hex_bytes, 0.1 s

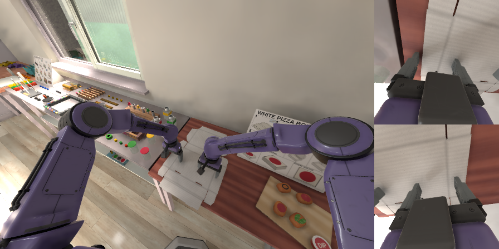R 111 630 321, 0 100 0, 89 0 -46, 85. L -78 647 421, 5 100 -3, 88 -6 -46, 85. Base. Camera 666, 0 68 74, 100 0 0

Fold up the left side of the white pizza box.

80F80C80C8008008001888197FD7E880D81580B195800800800
